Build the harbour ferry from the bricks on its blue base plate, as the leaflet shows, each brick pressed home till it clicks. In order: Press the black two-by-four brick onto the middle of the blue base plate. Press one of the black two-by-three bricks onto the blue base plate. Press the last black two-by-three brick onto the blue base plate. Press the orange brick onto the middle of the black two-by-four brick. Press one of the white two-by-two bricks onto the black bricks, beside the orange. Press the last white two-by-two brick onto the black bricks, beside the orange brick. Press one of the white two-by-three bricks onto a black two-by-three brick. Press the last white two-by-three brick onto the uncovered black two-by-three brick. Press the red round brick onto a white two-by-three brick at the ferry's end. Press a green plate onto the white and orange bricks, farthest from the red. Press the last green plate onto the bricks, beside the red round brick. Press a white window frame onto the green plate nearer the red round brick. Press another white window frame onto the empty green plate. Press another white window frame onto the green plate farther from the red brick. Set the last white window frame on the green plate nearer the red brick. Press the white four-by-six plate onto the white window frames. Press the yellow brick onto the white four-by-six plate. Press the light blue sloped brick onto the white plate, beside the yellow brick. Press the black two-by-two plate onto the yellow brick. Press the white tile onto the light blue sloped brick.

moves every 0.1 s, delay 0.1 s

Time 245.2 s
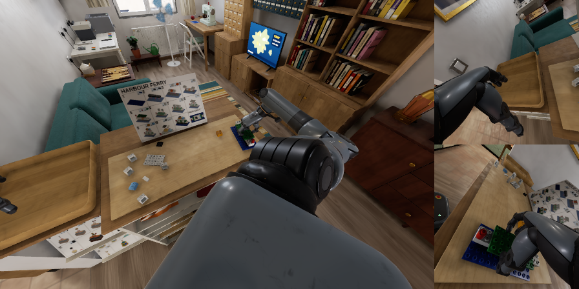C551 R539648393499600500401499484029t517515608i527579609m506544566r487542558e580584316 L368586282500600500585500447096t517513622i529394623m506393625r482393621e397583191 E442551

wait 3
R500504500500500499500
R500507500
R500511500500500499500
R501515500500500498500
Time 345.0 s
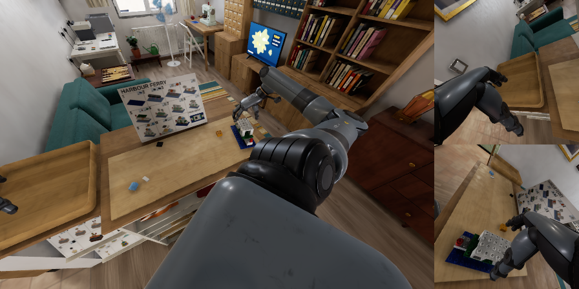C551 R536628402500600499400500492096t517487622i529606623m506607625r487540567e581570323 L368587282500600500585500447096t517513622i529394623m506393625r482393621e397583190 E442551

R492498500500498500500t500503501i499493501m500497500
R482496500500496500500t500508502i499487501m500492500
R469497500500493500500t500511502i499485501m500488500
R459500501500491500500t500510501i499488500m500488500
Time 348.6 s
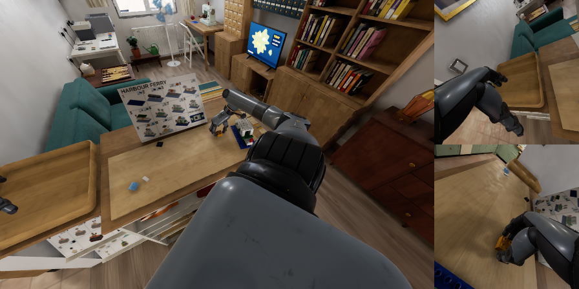C551 R501656403500600500406500466034t517521624i526572625m506572625r487540567e558584338 L368587282500600500585500447096t517513622i529394623m506393625r482393621e397583190 E442551

Rt500505500i500495500m500495500
Rt500501500i500495500m500494500
Rt500505499i500498500m500498499r500500499
Rt501513497i500496499m500496498r500500497
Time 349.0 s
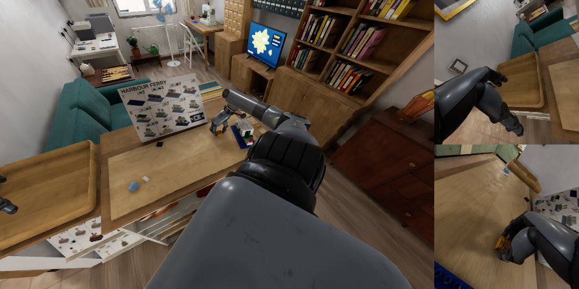C551 R501656403500600500406500466028t517522624i525568625m506567625r487540567e558584338 L368587282500600500585500447096t517513622i529394623m506393625r482393621e397583190 E442551

Rt502521495i500494498m500494497
Rt502520495i499492498m500492497r500500497
Rt502520494i499490497m500490496r500500497
Rr500500497
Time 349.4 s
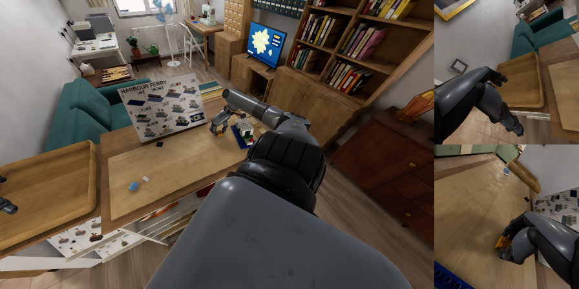C551 R501656403500600500406500466026t517525624i525569625m506568625r487540564e558584338 L368587282500600500585500447096t517513622i529394623m506393625r482393621e397583190 E442551

Rt501519495r500500497
Rm500490497r500500497
hold
Rr500501497
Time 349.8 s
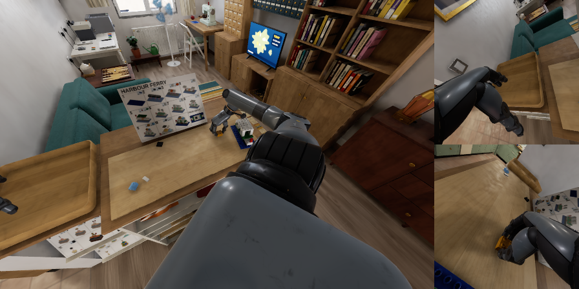C551 R501656403500600500406500466026t516525624i525568624m506568624r487540560e558584338 L368587282500600500585500447096t517513622i529394623m506393625r482393621e397583190 E442551

hold
hold
Rt502519495r500501499
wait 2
R500492499
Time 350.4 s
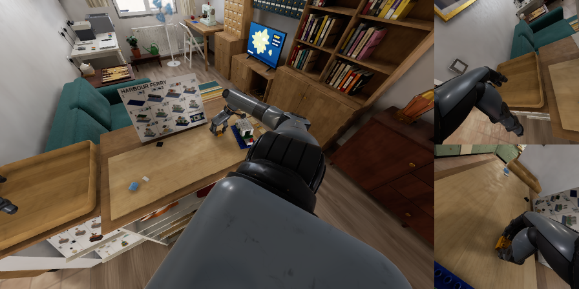C551 R501656403500600500406500466026t516525624i525568624m506568625r487542557e558584338 L368587282500600500585500447096t517513622i529394623m506393625r482393621e397583190 E442551

R501484499
R509475498
R517468497500501501500
R525462495500502501500e526477492
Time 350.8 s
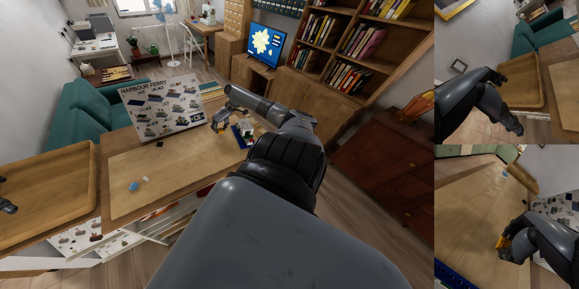C551 R503648402500600501406500466026t516525624i525568624m506568625r487542557e562581337 L368587282500600500585500447096t517513622i529394623m506393625r482393621e397583190 E442551

R531459494
R534459494499502500500
R536463494499503501500
R541474493500503501500
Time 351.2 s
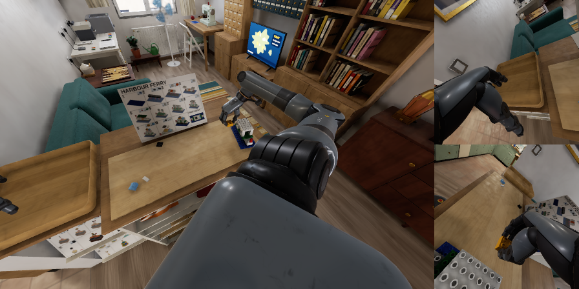C551 R516631400499600501405499469026t516525624i525568624m506568625r487542557e573572332 L368587282500600500585500447096t517513622i529394623m506393625r482393621e397583190 E442551

R545486492500503501500
R541497493
R531503495499502500500e509499489
R518508497t503519495r500501499e505499494
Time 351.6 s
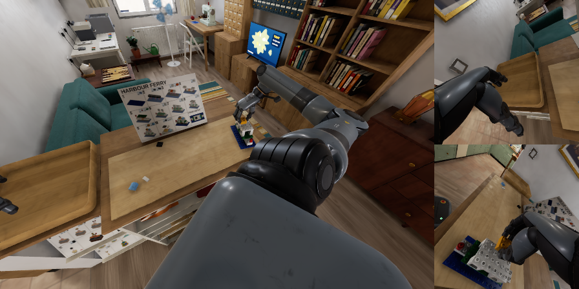C551 R533626397497600501404498472026t516525624i525568624m506568625r487542557e581570324 L368587282500600500585500447096t517513622i529394623m506393625r482393621e397583191 E442551

R508510499e501501498 L499500500
R502507500
hold
hold
